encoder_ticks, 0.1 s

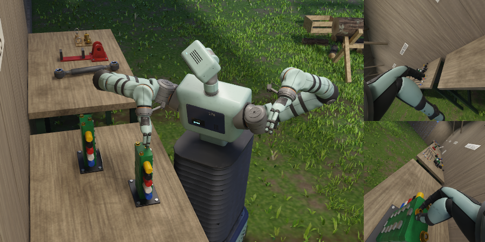R joints 117 69 -69 115 112 -84 71, 521 -84 235, 1 -1 -100, 85 52 1, 2, tips 12 28 105, 15 48 105, 6 38 58. L joints 81 136 -24 118 136 -73 49, 421 363 399, 33 0 -94, -94 0 -33, 81, tips 13 11 103, 20 -88 105, 5 -90 105. Torso joints 122. Base. Camera 1702 627 1157, -78 -37 -51, -45 89 4
3383,2834,1265,3362,3323,1091,2852,2,12,28,105,15,48,105,6,38,58,2968,3599,1771,3392,3591,1216,2611,81,13,11,103,20,-88,105,5,-90,105,122,0,0,2048

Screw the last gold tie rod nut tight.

3384,2834,1264,3363,3323,1091,2854,1,14,27,105,13,50,106,5,38,57,2969,3599,1771,3392,3592,1216,2611,81,13,11,103,20,-89,104,5,-90,105,122,0,0,2048
